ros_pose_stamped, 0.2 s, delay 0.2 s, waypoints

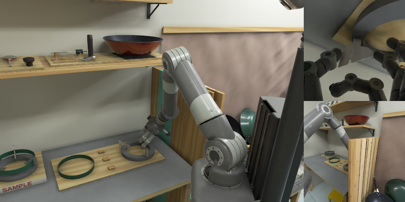R 435 -525 80, 51 -32 -80, 34 93 -16, 63, tips 0 -37 176, 30 71 178, 0 49 179, -30 -25 119. Base. Camera 216 776 809, 14 -93 -35, -99 -16 4
pose: {position: {x: 0.4353, y: -0.5252, z: 0.0796}, orientation: {x: 0.140, y: 0.938, z: -0.127, w: 0.289}}
gripper: {position: 0.0628}
thumb: {thumb_x: 0.0000, thumb_y: -0.0367, thumb_z: 0.1765}
index: {index_x: 0.0303, index_y: 0.0706, index_z: 0.1782}
middle: {middle_x: 0.0000, middle_y: 0.0494, middle_z: 0.1788}
ring: {ring_x: -0.0303, ring_y: -0.0252, ring_z: 0.1191}
base: {forward: 0.0000, left: 0.0000, turn_left: 0.000}

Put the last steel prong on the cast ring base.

pose: {position: {x: 0.4345, y: -0.5249, z: 0.0781}, orientation: {x: 0.139, y: 0.937, z: -0.132, w: 0.292}}
gripper: {position: 0.0488}
thumb: {thumb_x: 0.0000, thumb_y: -0.0246, thumb_z: 0.1738}
index: {index_x: 0.0303, index_y: 0.0707, index_z: 0.1783}
middle: {middle_x: 0.0000, middle_y: 0.0317, middle_z: 0.1766}
ring: {ring_x: -0.0303, ring_y: -0.0252, ring_z: 0.1194}
base: {forward: 0.0001, left: 0.0000, turn_left: 0.001}
